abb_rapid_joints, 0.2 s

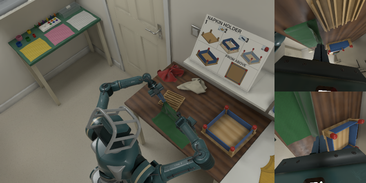R joints 120 36 -122 113 -102 64 -6, 505 -151 879, 47 -4 -88, 88 -7 47, 2. L joints 81 47 -80 80 -57 69 -93, 543 148 875, 2 -72 -70, 87 -33 36, 2. Torso joints 265. Base. Camera -169 -654 2369, 33 53 -78, 73 -67 -14
T_ROB_R: MoveAbsJ [120.1,35.8,-121.7,113.4,-102.0,63.7,-5.8], vmax, fine, tool0;
T_ROB_R: g_MoveTo 1.8;
T_ROB_L: MoveAbsJ [81.3,46.6,-79.9,79.6,-56.8,68.5,-93.3], vmax, fine, tool0;
T_ROB_L: g_MoveTo 1.6;
Set_torso [264.6];
Set_base [0.0,0.0,0.0];

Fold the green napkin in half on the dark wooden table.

T_ROB_R: MoveAbsJ [119.2,34.7,-120.8,108.9,-98.7,63.7,-10.1], vmax, fine, tool0;
T_ROB_R: g_MoveTo 2.3;
T_ROB_L: MoveAbsJ [81.2,44.4,-78.5,76.0,-58.0,70.1,-102.7], vmax, fine, tool0;
T_ROB_L: g_MoveTo 0.0;
Set_base [0.1,0.0,0.0];
